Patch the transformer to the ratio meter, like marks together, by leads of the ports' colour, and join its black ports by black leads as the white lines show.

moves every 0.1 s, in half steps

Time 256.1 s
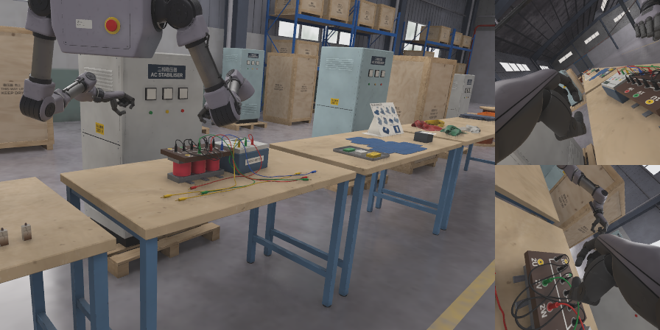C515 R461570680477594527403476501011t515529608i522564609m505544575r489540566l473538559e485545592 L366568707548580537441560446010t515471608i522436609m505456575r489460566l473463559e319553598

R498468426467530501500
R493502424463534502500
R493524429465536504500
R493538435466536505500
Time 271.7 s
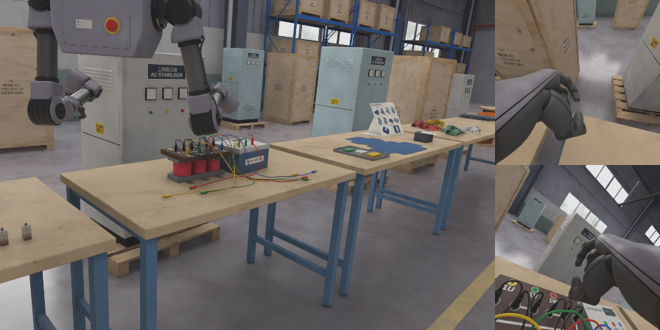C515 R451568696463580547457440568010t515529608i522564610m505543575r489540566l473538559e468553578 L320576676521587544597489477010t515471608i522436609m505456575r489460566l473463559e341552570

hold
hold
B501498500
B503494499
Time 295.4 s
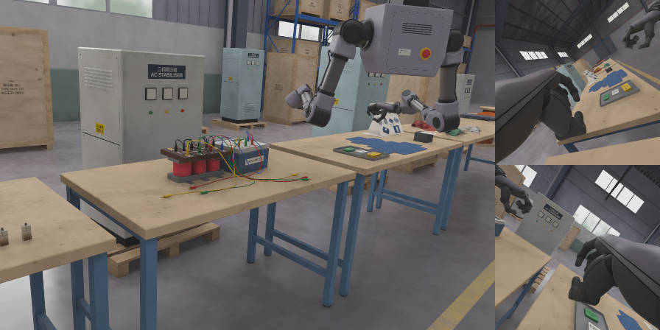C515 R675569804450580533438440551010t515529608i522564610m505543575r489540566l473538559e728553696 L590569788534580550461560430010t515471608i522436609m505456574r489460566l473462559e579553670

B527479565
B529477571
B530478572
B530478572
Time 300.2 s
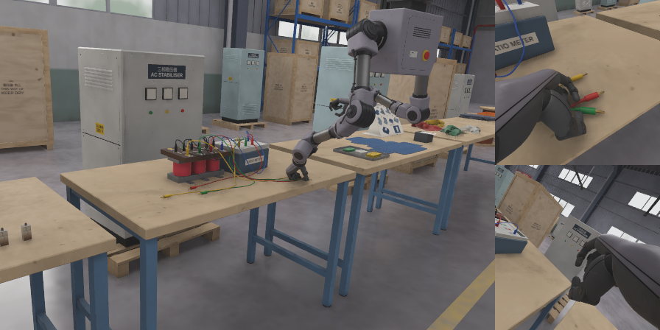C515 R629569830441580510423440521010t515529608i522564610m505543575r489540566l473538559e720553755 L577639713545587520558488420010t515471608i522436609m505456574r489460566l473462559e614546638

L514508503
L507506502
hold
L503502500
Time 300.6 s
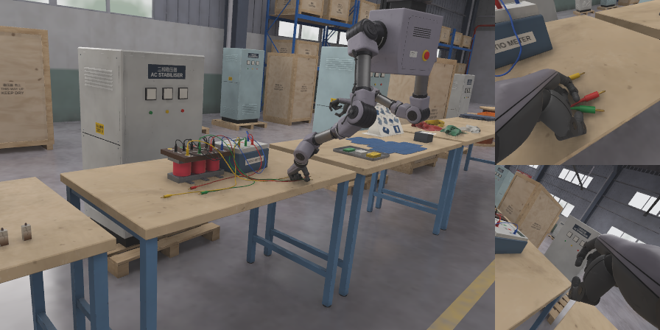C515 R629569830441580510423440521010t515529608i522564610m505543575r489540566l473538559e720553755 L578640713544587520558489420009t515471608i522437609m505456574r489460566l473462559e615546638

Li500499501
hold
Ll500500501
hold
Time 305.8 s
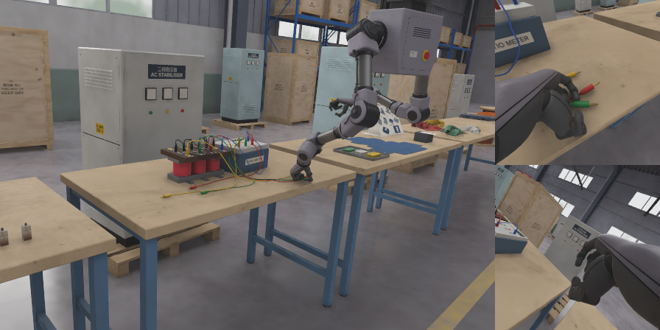C515 R629568830441580510423440521010t515529608i522564610m505543575r489540566l473538559e720553755 L581640713544587520558489420011t515471608i523434611m505456574r489461566l473462559e618545637

Li500503498
L500506500i500503499r500499501
hold
L501504501
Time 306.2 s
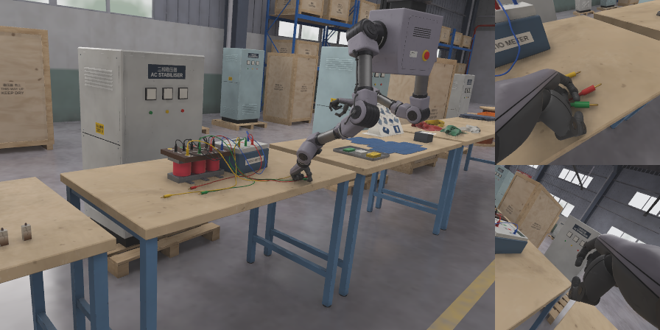C515 R629569830441580510423440521010t515529608i522564610m505543575r489540566l473538559e720553755 L581640713544588520558489420010t515471608i522436610m505456574r489460565l473462559e618546638

hold
Lr500499502
Li500501500
hold
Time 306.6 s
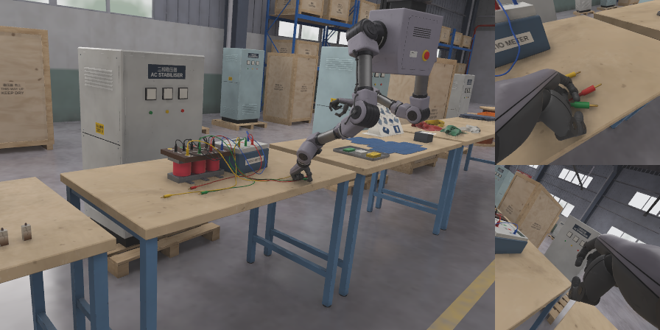C515 R629569830441580510423440521010t515529608i522564610m505543575r489540566l473538559e720553755 L581640713544588520559489420009t515471608i522437610m505456574r489460566l473462559e618546638

hold
hold
hold
hold
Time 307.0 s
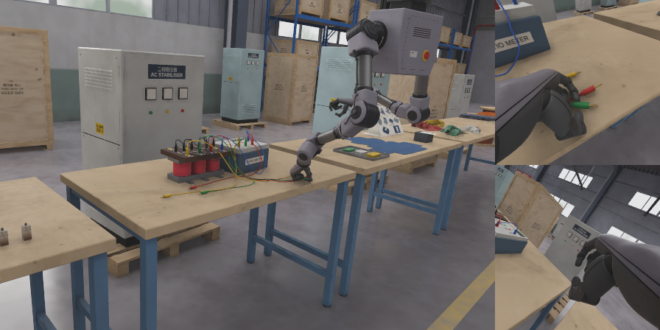C515 R629569830441580510423440521010t515529608i522564610m505543575r489540566l473538559e720553755 L581640713544588520559489420009t515471608i522437610m505456574r489460566l473462559e618546638

hold
hold
hold
hold
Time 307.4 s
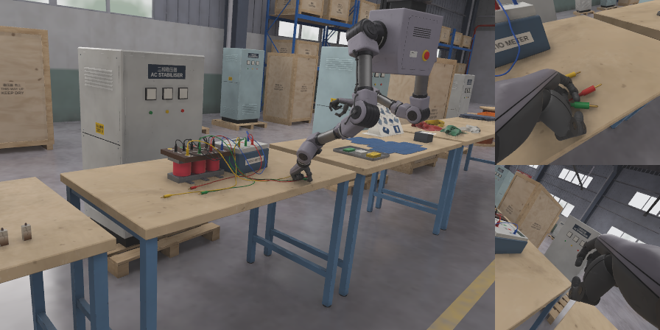C515 R629569830441580510423440521010t515529608i522564610m505543575r489540566l473538559e720553755 L581640713544588520559489420009t515471608i522437610m505456574r489460566l473462559e618546638

hold
hold
Li500499500
hold
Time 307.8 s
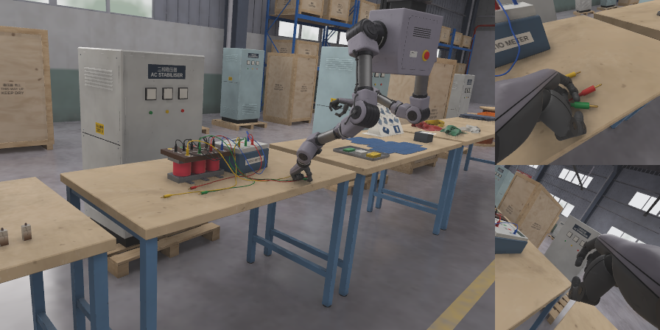C515 R629569830441580510423440521010t515529608i522564610m505543575r489540566l473538559e720553755 L581640713544588520559489420010t515471608i522437609m505456574r489460566l473462559e618546638

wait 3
Lr500500501
hold
hold
Li500500501
hold
hold
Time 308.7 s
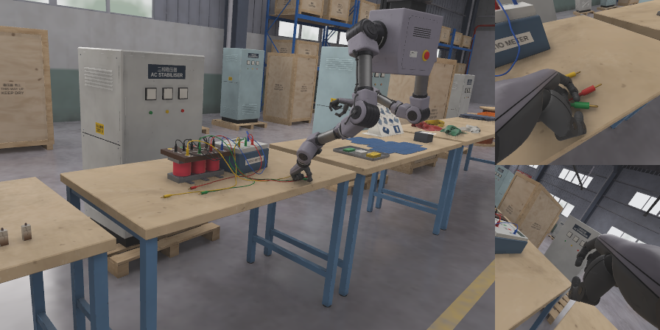C515 R629569830441580510423440521010t515529608i522564610m505543575r489540566l473538559e720553755 L581640713544588520558489420010t515471608i522436609m505456574r489460566l473462559e618546638

hold
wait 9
Li500499500
hold
hold
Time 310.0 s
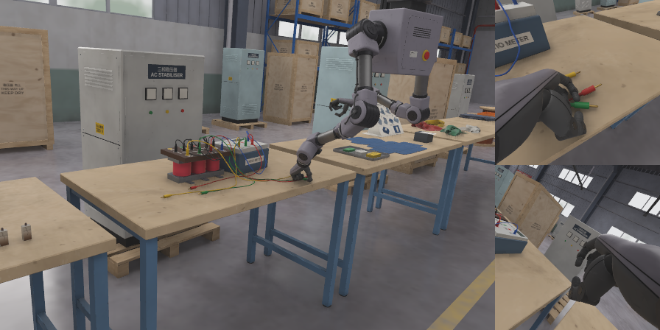C515 R629569830441580510423440521010t515529608i522564610m505543575r489540566l473538559e720553755 L581640713544588520558489420010t515471608i522436609m505456574r489460566l473462559e618546638

hold
hold
hold
hold
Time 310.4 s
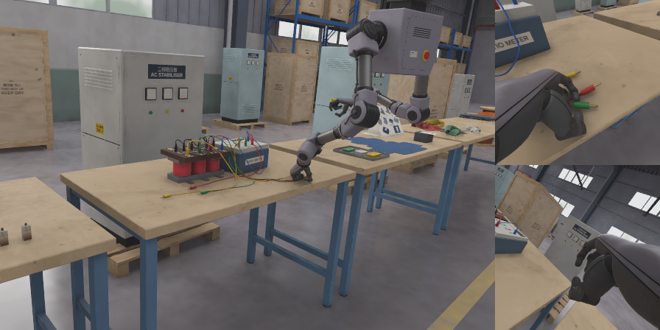C515 R629569830441580510423440521010t515529608i522564610m505543575r489540566l473538559e720553755 L581640713544588520558489420010t515471608i522436609m505456574r489460566l473462559e618546638

Li500500501r500501500
hold
hold
Li500499501r500499500
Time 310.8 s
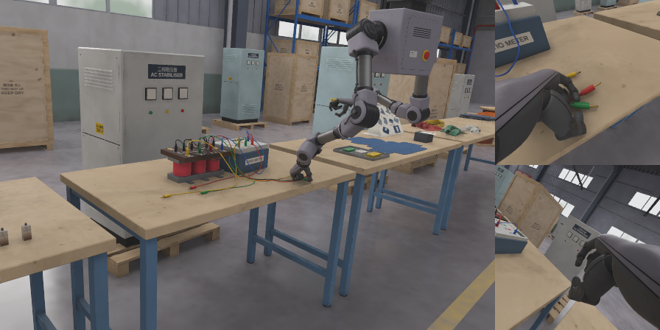C515 R629569830441580510423440521010t515529608i522564610m505543575r489540566l473538559e720553755 L581640713544588520558489420010t515471608i522437610m505456574r489461566l473462559e618546638

Lr500499500
Lt500497500i500503500
Lt500495500i499505500
hold
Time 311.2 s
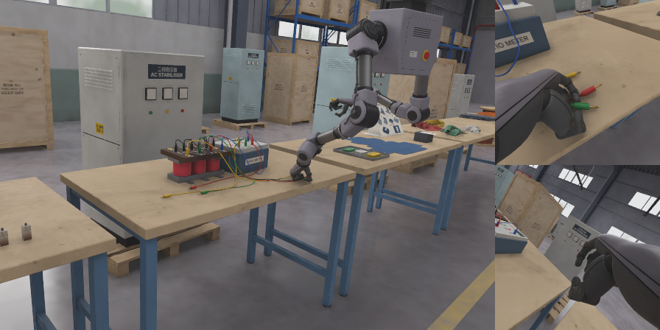C515 R629568830441580510423440521010t515529608i522564610m505543575r489540566l473538559e720553755 L581640713544588520558489420005t515468608i522439610m505456574r489460566l473462559e618546638

Lt500497500i499505500
Lt500498500i499505499
Lt500498500i499506499
Lt500500499i500503499
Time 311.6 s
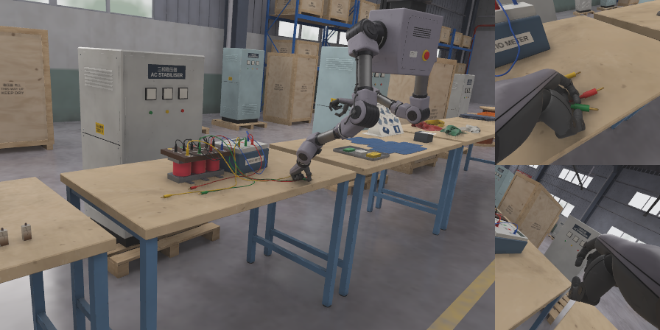C515 R629568830441580510423440521010t515529608i522564610m505543575r489540566l473538559e720553755 L580640713544588520558489420002t515466608i522443610m505456574r489460566l473462559e618546638

Lt501494497i499508496m500500498r500500499l500500499
Lt502488494i499512492m500500497r500500497l500500497
Lt502486494i499514492m500500497
L503502497m500500497r500500497
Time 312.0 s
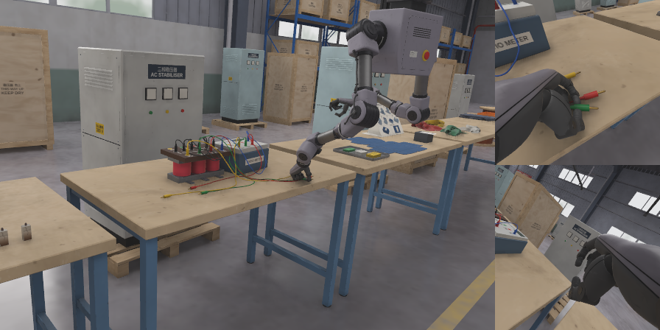C515 R629568830441580510423440521010t515529608i522564610m505543575r489540566l473538559e720553755 L581640713544587520558489420000t515466608i522446608m505456571r489460563l473462556e618546638

L503498497m500500497r500500497l500500498
L501490496t503486493m500500497l500500498
L501482499t503485493i499512493m500500497r500500497l500500498
L499480501m500500497r500499497l500499498
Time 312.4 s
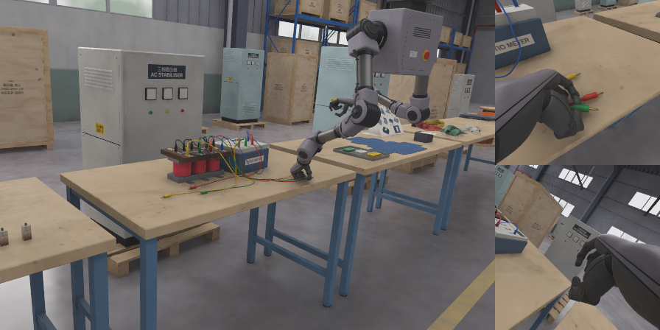C515 R629569830441580510423440521010t515529608i522564610m505543575r489540566l473538559e720553755 L581637713545587520558488420000t513465608i522446609m505456567r489460559l473462554e618545636

L499488501
L500496500m500500497r500499498l500499498
hold
hold
Lm500499498r500499499l500499499
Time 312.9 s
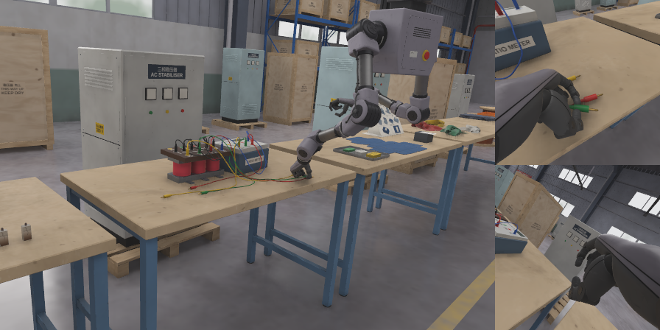C515 R629569830441580510423440521010t515529608i522564610m505543575r489540566l473538559e720553755 L581636713545587520558488420000t513465608i522446609m505456564r488459557l473461552e618545636

L500492500
L499474501
L494452503
L487432504
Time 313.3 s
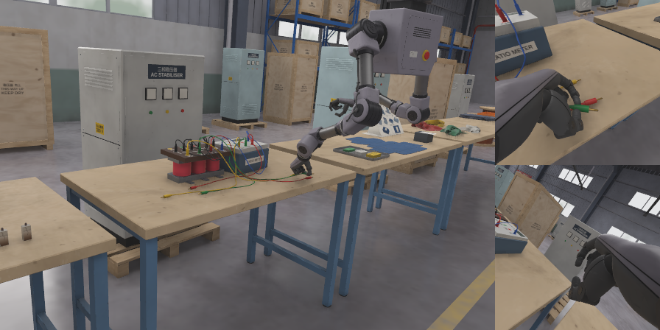C515 R629569830441580510423440521010t515529608i522564610m505543575r489540566l473538559e721553755 L580631713545587520558488420000t513465608i522446609m505455563r488458556l472460551e619543633

L482418507499498504500
L470408512491494511500
L462404518486492520500
L450406523483490525500
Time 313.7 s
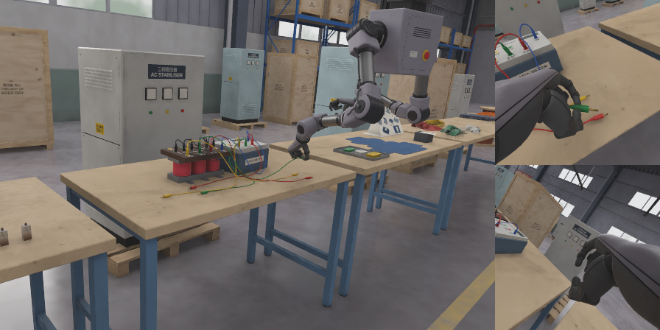C515 R629569830440580510423440521010t515529608i522564610m505543575r489540566l473538559e721553755 L574612715537592516562489422000t513465608i522446609m505455563r488458556l472460551e618540627

L442410526480488528500
L433418529478486529500
L427424531477486531500
L425434534475486532500
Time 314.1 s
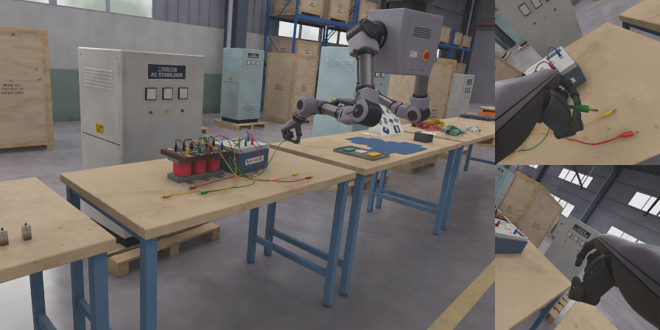C515 R629569830441580510423440521010t515529608i522564610m505543575r489540566l473538559e720553755 L559594721515599504572492431000t513465608i522446609m505455563r488458556l472460551e619545637

L420440536474486534500
L417448538474486534500
L413456540474486534500
L412462541473486535500
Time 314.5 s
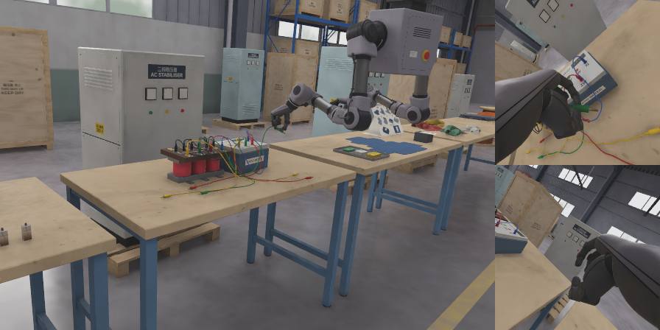C515 R629569830441580510423440521010t515529608i522564610m505543575r489540566l473538559e720553755 L540582728491599486580499440000t513465608i522446609m505455563r488458556l472460551e616554661

L413470540473486535500
L409476541474486536500
L406484544475486535500
L406492544474486534500
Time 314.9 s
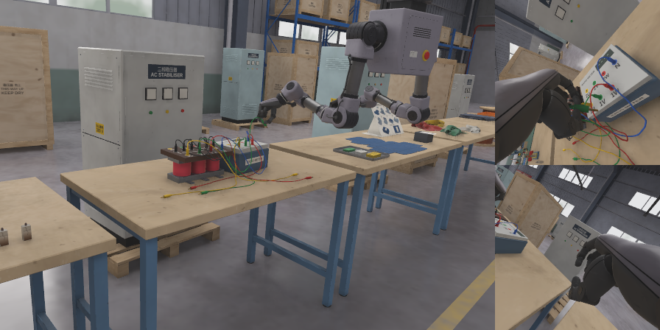C515 R629569830441580510423440521010t515529608i522564610m505543575r489540566l473538559e720553755 L520576735470589466585510449000t513465608i522446609m505455563r488458556l472460551e608555681

L409500544474488534500
L406512544474488534500
L407528542475488532500
L413546540481490527500
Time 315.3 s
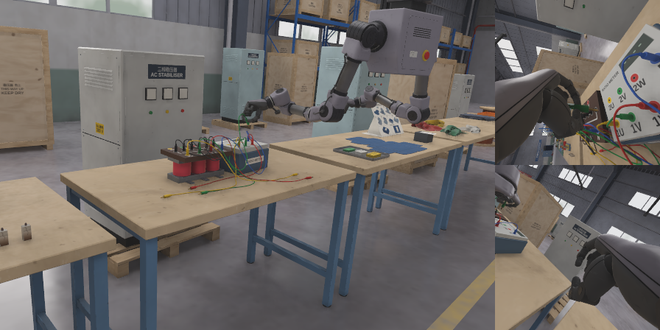C515 R629569830441580510423440521010t515529608i522564610m505543575r489540566l473538559e720553755 L502576743456574449587520455000t513465608i522446609m505455563r488458556l472460551e595551697

L429560533487494518500
L450570523
L473568512
L490558504
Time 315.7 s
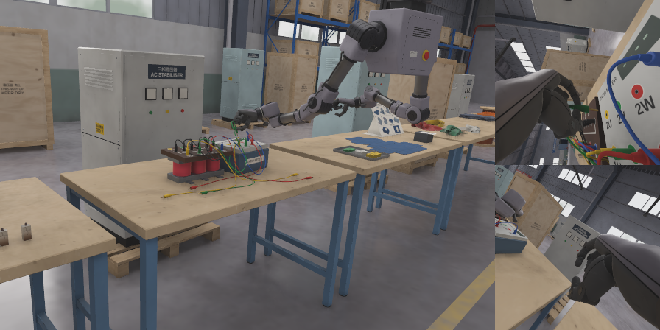C515 R629568830441580510423440521010t515529608i522564610m505543575r489540566l473538559e720553755 L489588748451565441586527457000t513465608i522446609m505455563r488458556l472460551e585544707

L496540501
L499520501
hold
hold
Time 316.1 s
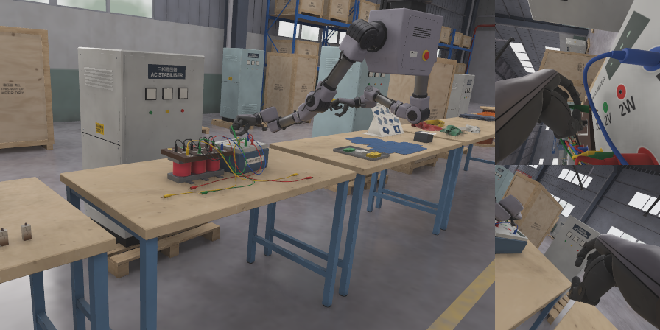C515 R629569830441580510423440521010t515529608i522564610m505543575r489540566l473538559e720553755 L488595749451565442586527457000t513465608i522446609m505455563r488458556l472460551e583543708

L497514506
L494524511
L494518508
L494510500
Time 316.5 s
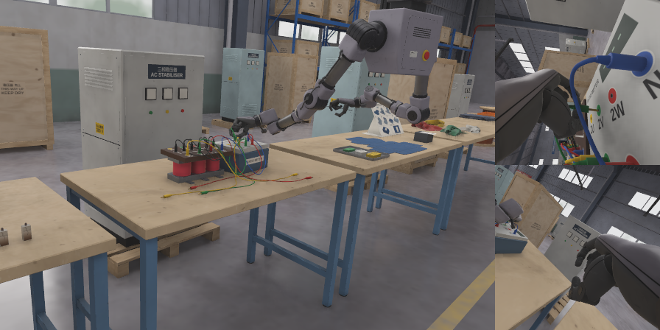C515 R629569830441580510423440521010t515529608i522564610m505543575r489540566l473538559e720553755 L487598750451565442586526456000t513465608i522446609m505455563r488458556l472460551e581540712

L496506496
L494504497
L496504499
L496502499
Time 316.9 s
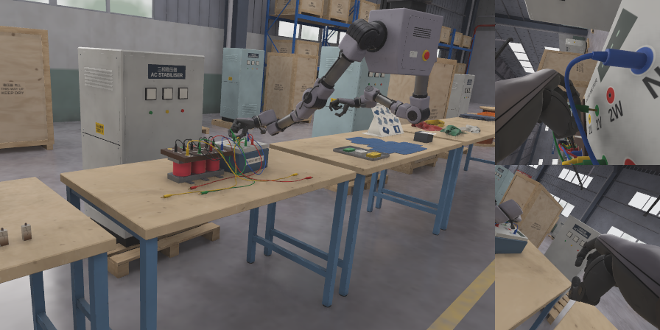C515 R629569830441580510423440521010t515529608i522564610m505543575r489540566l473538559e720553755 L486599750451565442586526456000t513465608i522446609m505455563r488458556l472460551e580540712

L499502499
L503502500
L508502503
L513502504
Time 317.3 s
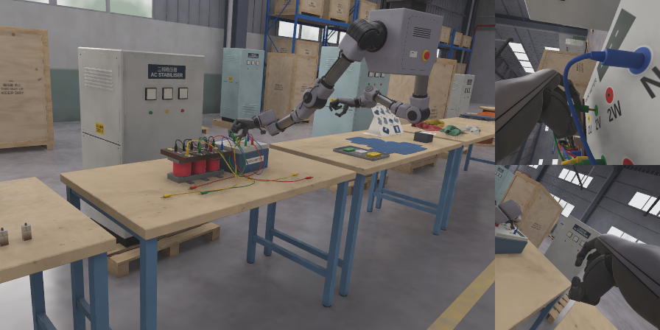C515 R629569830441580510423440521010t515529608i522564610m505543575r489540566l473538559e720553755 L486600750451565442586526456000t513465608i522446609m505455563r488458556l472460551e580540712

L510504504
hold
hold
hold
